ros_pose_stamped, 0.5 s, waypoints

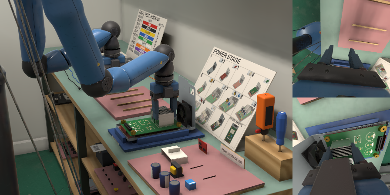R 478 -11 85, 0 0 -100, -100 0 0, 59. L 368 252 137, 0 0 -100, 100 0 0, 50. Base. Camera -138 -1462 704, 33 88 -33, 93 -36 -3
right_pose: {position: {x: 0.4778, y: -0.0112, z: 0.0851}, orientation: {x: -0.705, y: 0.709, z: 0.000, w: 0.000}}
right_gripper: {position: 0.0593}
left_pose: {position: {x: 0.3681, y: 0.2516, z: 0.1368}, orientation: {x: -0.707, y: -0.707, z: 0.000, w: 0.001}}
left_gripper: {position: 0.0501}
base: {forward: 0.0000, left: 0.0000, turn_left: 0.000}

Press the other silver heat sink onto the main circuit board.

right_pose: {position: {x: 0.4778, y: -0.0110, z: 0.0745}, orientation: {x: -0.705, y: 0.709, z: 0.000, w: 0.000}}
right_gripper: {position: 0.0462}
left_pose: {position: {x: 0.3684, y: 0.2517, z: 0.1366}, orientation: {x: -0.704, y: -0.711, z: 0.001, w: -0.001}}
base: {forward: -0.0001, left: 0.0003, turn_left: 0.000}
